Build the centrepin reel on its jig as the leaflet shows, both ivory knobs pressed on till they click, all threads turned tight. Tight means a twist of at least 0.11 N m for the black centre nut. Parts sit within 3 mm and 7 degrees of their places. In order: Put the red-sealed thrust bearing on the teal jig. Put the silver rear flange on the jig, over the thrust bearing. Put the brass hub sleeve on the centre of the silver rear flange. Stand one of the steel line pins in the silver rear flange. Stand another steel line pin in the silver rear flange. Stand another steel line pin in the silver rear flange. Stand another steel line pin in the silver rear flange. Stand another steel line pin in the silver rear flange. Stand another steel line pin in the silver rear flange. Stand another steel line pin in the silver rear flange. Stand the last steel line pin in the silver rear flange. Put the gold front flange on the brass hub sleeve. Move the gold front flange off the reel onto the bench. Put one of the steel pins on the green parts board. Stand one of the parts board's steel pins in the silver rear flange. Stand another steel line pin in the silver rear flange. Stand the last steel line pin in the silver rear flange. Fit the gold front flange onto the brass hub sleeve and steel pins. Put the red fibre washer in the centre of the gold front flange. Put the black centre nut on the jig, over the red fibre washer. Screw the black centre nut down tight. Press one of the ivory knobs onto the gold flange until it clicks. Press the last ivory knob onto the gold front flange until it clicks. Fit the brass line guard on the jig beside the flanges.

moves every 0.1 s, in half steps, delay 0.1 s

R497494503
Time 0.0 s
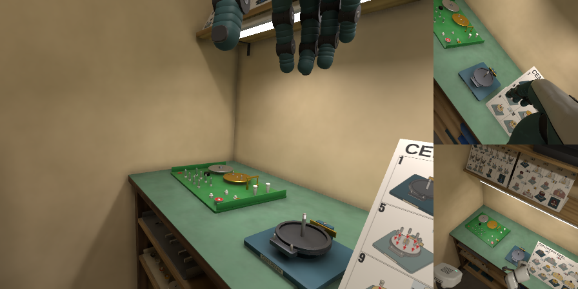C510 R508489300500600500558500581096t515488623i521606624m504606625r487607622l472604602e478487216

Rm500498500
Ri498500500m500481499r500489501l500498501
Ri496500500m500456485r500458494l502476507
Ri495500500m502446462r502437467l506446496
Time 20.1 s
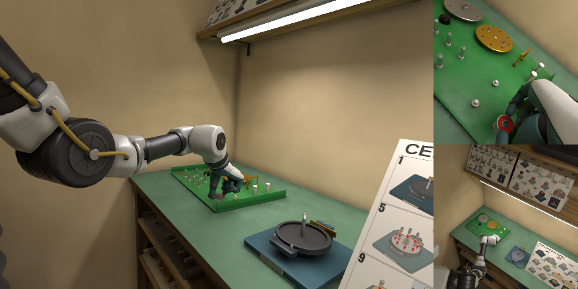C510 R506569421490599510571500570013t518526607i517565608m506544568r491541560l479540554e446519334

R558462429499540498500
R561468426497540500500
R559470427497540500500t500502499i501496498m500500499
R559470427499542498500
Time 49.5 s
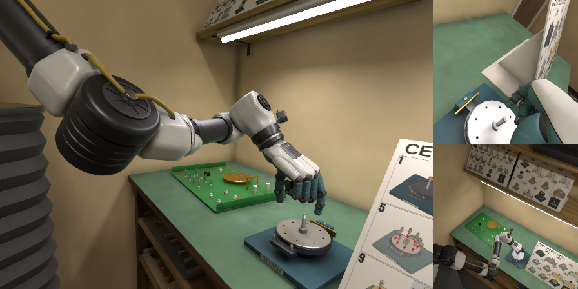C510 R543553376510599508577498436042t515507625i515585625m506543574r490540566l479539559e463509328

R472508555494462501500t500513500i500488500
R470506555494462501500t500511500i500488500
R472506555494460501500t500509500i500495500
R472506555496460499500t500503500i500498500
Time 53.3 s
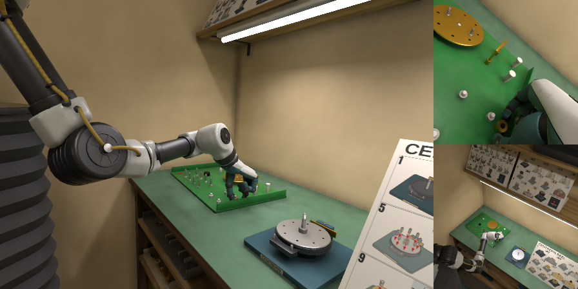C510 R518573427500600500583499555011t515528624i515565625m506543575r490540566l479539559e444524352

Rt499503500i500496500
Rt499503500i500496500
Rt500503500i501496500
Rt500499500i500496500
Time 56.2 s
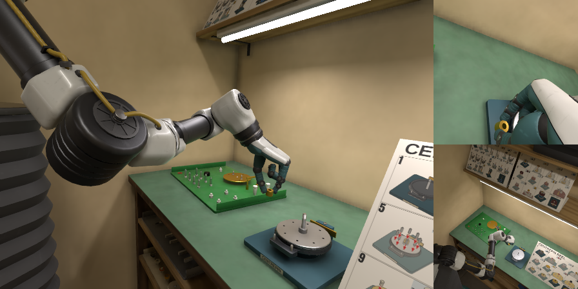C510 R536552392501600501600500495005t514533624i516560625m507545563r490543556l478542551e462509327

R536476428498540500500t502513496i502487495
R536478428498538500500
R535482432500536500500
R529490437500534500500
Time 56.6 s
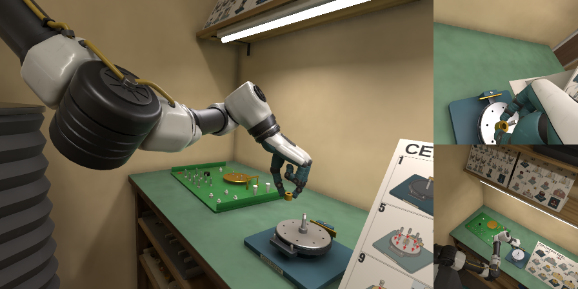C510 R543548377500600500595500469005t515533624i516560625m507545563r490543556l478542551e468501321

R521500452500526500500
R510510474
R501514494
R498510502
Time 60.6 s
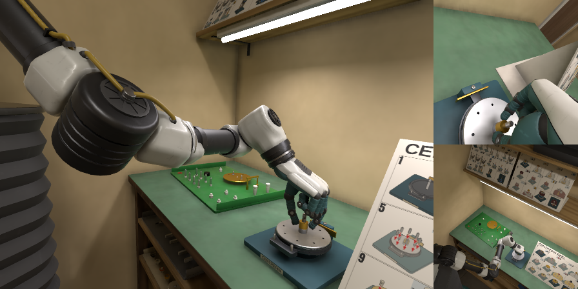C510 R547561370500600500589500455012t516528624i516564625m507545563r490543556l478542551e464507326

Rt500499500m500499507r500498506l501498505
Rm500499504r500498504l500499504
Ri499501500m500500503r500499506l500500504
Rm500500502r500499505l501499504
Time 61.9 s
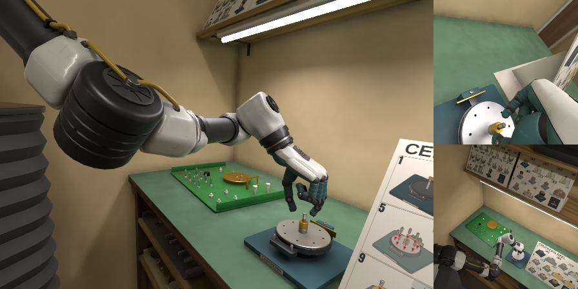C510 R545551374500600499591499458011t515528624i515565625m506543574r490540566l479539560e467504325

R439492606494476499500i501497499l500500499
R437504610494474499500i500499500l500501500
R439510608492474499500t500503499i500496499m500500499l500500499
R439512608492474499500t501508498i501491498m500500497r500500497l500500498
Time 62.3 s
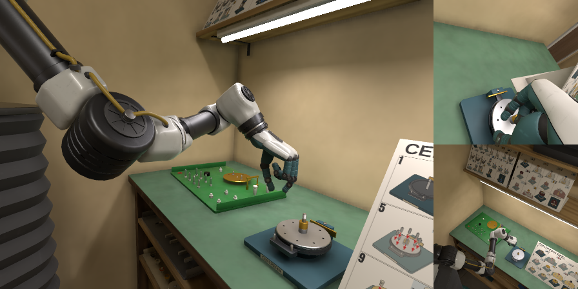C510 R534549393502600495597497474007t515531624i515563625m506543574r490540566l479539559e457516342

R439512608494474499500t500501500i500499500m499500500r500499500l500499500
R439512606494474499500t500504499i500497499m500500499r500500499l500500499
R439512606494474501500t499495502i499506502m500500502r500500502l500500501
R439510606494474501500
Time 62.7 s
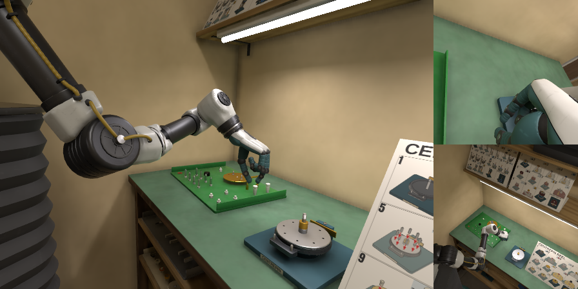C510 R523552414503600491600496492000t515536623i516557624m506544573r490540565l478539558e445522362

R439510606494474501500t500496501
R439510606494474501500
R439510606492474501500
R438510604494476501500
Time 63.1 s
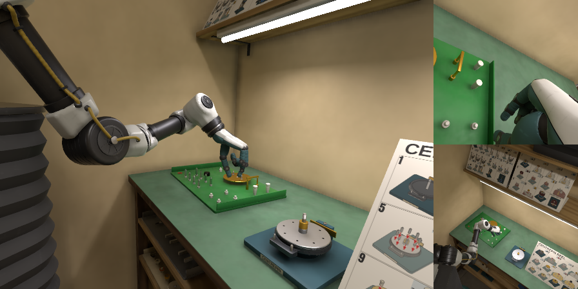C510 R511555435504599487600497509007t515531624i515563626m506543574r490540566l478539559e435520378

R438512604494476501500
R442514600494476501500
R450516586494478501500
R458518571496482501500
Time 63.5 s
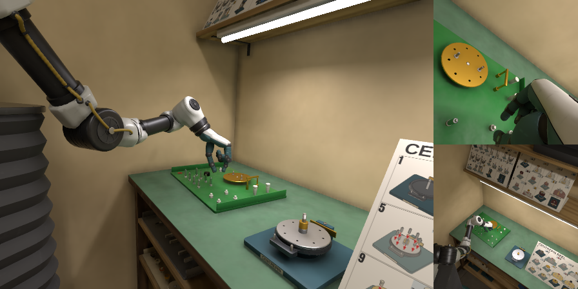C510 R500558455506598482597499525007t515531624i515563626m506544574r490540566l478539559e428515392

R474520542498490500500
R486520518
R496516501
R498508498
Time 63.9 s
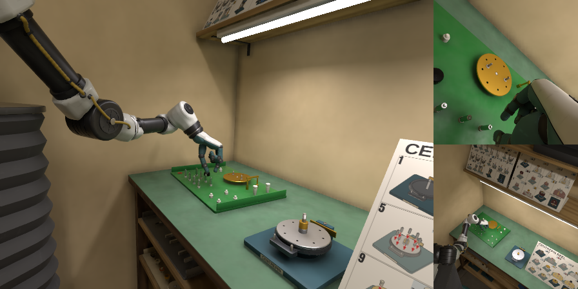C510 R496562463507598481595500531007t515531624i515563626m506544574r490540566l478539559e427512396

hold
R498498500500498500500
hold
hold
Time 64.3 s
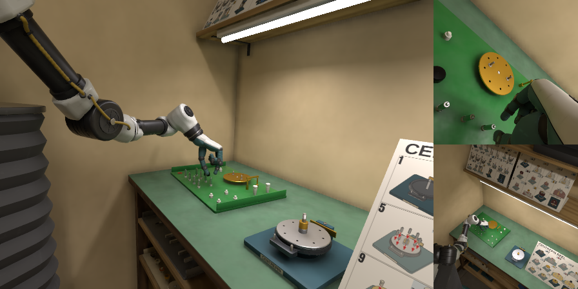C510 R496563463507598481595500532007t515531624i515563626m506544574r490540566l478539559e427512395

hold
hold
hold
R497496496
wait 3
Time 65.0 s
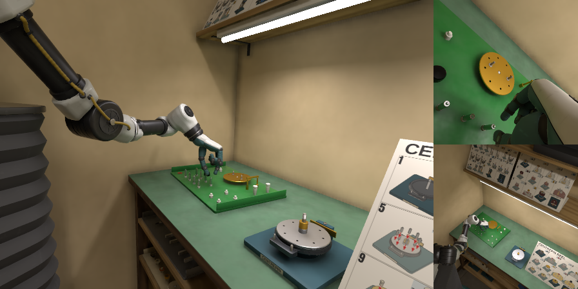C510 R496563462507598481595500532007t515531624i515563626m506544574r490540566l478539559e427513395

R496508499
R496520499
R496528499
R498526500
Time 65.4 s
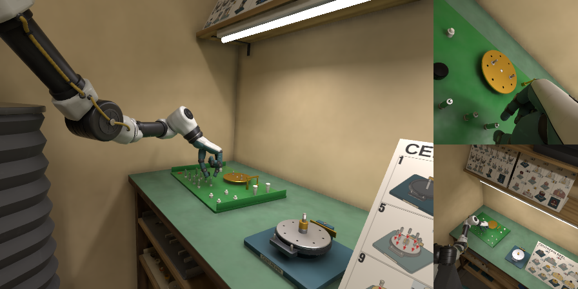C510 R496567462507598481595500532007t515531624i515563626m506544574r490540566l478539559e427513395

R498514500
hold
hold
R496498499t500505500i501494500
hold
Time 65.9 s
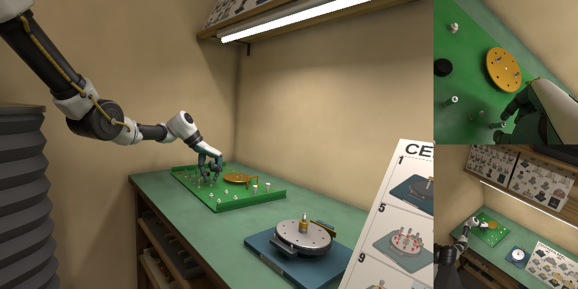C510 R496569462507598481595500532007t515531624i515562626m506543574r490540566l478539559e427513395

Rt500505500i501493500
Rt500504500i500494500
Rt500502500i500497500
Rt500503499i501494498m500500499r500500499
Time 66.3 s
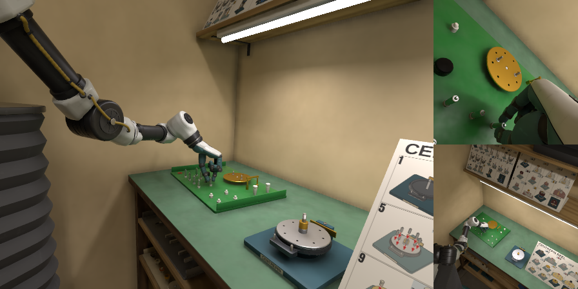C510 R496569462507598481595500532000t515536625i516557627m506543574r490540566l478539559e427513395

Rt501507497i502491496m500500497r500500497l501501498
Rt501509497i501494497
R498496498t501509498i500496498m500500497r500500497l501501497
Ri500497498m500500497r500500497
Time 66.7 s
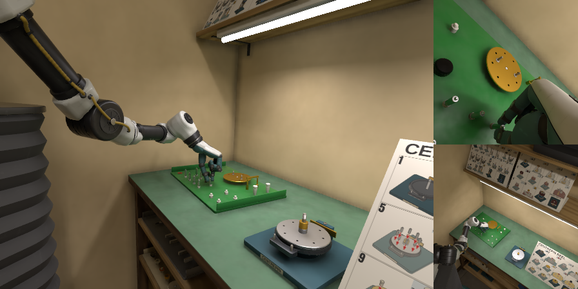C510 R496569462507598481595500532000t515534625i516553626m506544572r490540564l479540557e427513395

Ri501497498m500500497r500500497l500500498
Rt501509497i501497498m500500497r500500497l500500498
R498490498
R498478498i500497498m500500497r500501498l500501498
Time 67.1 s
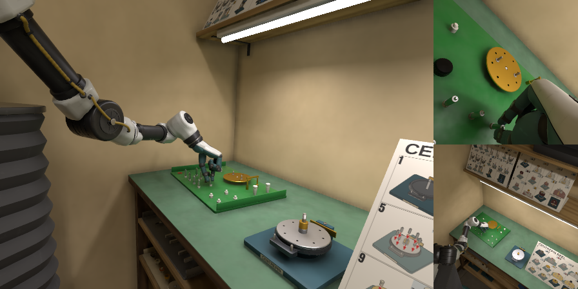C510 R496569462507598481595500532000t515534625i517553626m506544568r490540560l479540554e427513395

R506464485500502500500
R520456461500504500500
R540458431500506500500i501497498m500501499r500501499l500500499
R553466409500506500500
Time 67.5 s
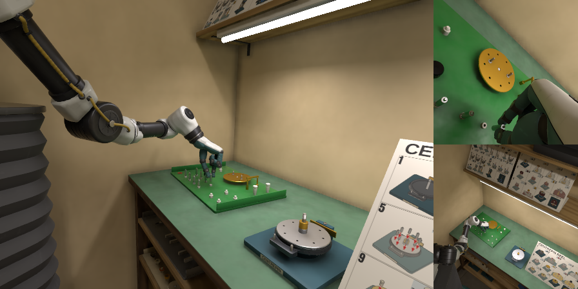C510 R498563458506598481595500531000t514534625i516553626m506544565r490541558l478541553e428516390

R560472398500508500500
R561476394500508500500
R562478396500508500500
R560478396500508500500
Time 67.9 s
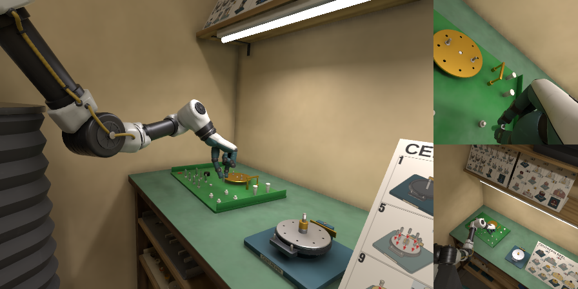C510 R510559438505598481597500526000t514535624i517553626m506545565r490542558l478541552e436521375

R560478396498508500500
R559478394498508500500t503508498i500497498r499501499
R561478394500508500500
R561478394500508500500
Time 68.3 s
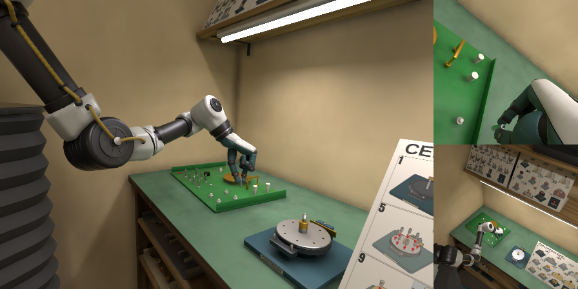C510 R522555418504598481598500521000t515534625i517553626m506545565r490542557l478541552e447521358

R562478396500508500500
R562478396498508500500
R562478396500508500500
R560476398500508500500
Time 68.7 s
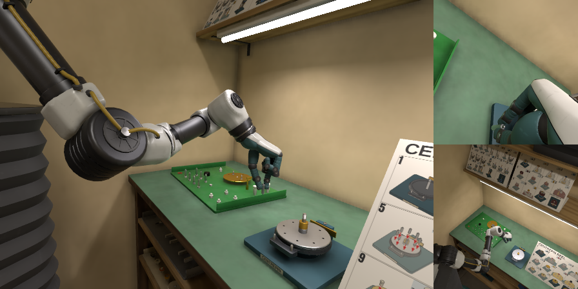C510 R535552397503598480599500515000t516534625i516552626m506545565r490542557l478541552e459514339

R560478396500508500500
R560478398500508500500
R558484400500508500500
R553492409500508498500
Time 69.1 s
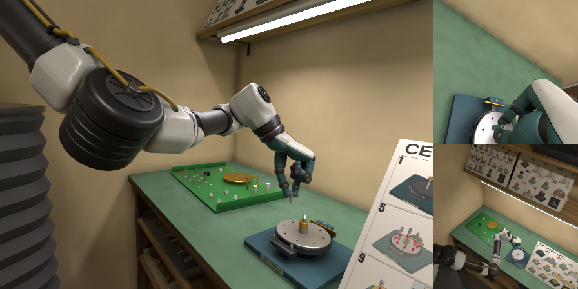C510 R547548377502598481599500510000t516534625i516552626m506545565r490542557l478541552e469499320

R542512429
R528534454500504500500
R512546474
R503540492
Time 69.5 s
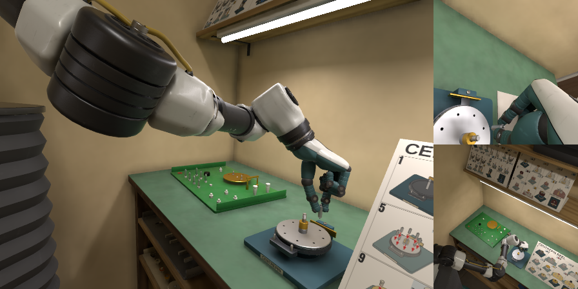C510 R555552365501598481600500507000t516534625i516552626m506545565r490542557l478541552e471495316

R498524498
R498512502
R498504500
R498500500
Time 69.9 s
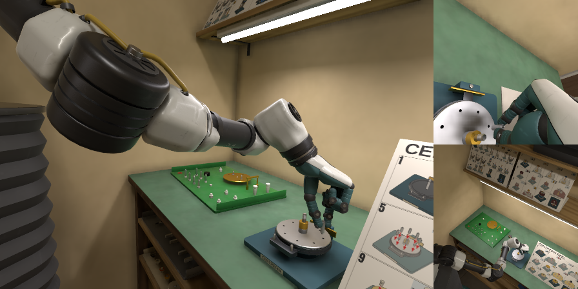C510 R555558364501598481600500506000t516534625i516553626m506545565r490542557l478541552e469499318

hold
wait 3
R496496503
Rt501509497i501498498
hold
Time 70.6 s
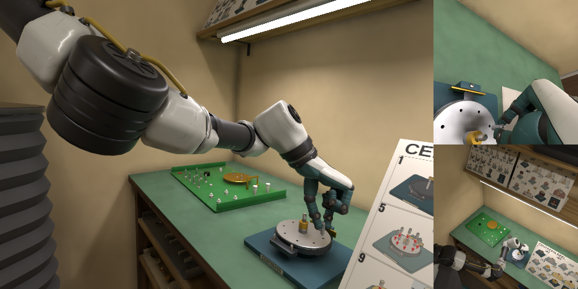C510 R555558364501598481600500506000t516534625i516553626m506545565r490542557l478541552e469499318

hold
Ri501493497
hold
R498498500
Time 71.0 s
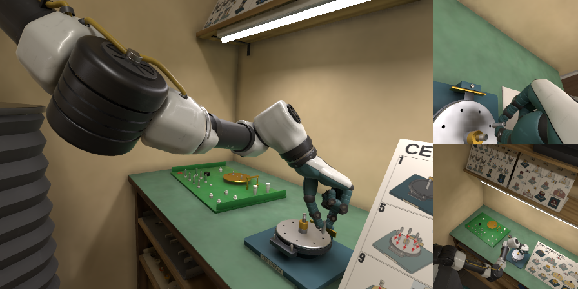C510 R555558364501598481600500506000t516537623i517556626m506545565r490542557l478541552e469499318

R500498500
R500500500
R500502500
R498504502
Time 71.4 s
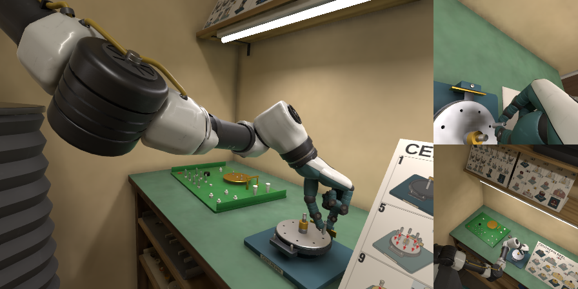C510 R555558364501598481600500506000t516537623i517556626m506545565r490542557l478541552e469499319

R498504502
R496504501
hold
hold
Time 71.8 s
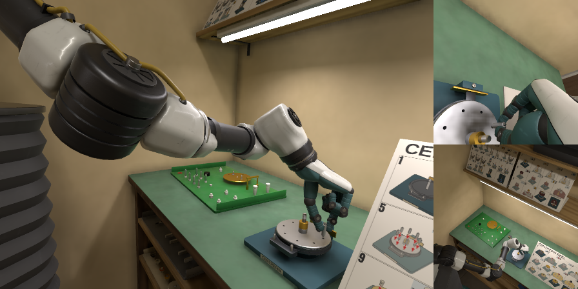C510 R555560364501598481600500506000t516537623i517556626m506545565r490542557l478541552e468500319

R498496500
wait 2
R498498500
R498500500
R498502500
R498502502
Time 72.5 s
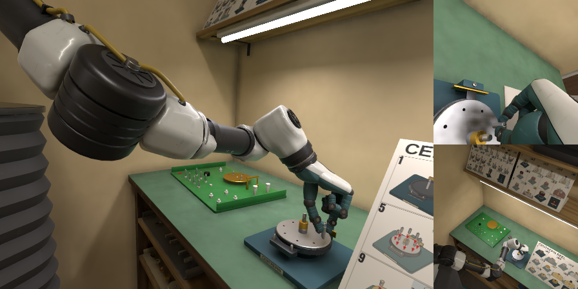C510 R555560364501598481600500506000t516537623i517556626m506545565r490542557l478541552e468501320

R498502502
hold
hold
hold
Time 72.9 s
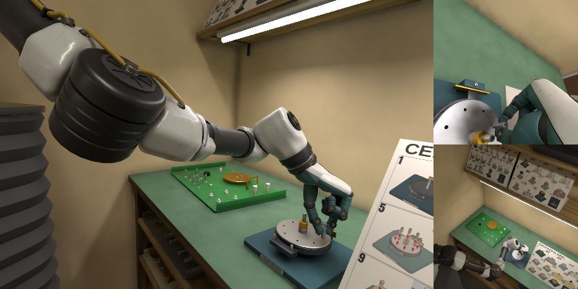C510 R555561364501598481600500506000t515537623i517556625m506545565r490542557l478541552e468501320

Rt500503499i500496499
Rt499500500i500499500
Rt500498500i500502500
Rt500496500i500504500
hold
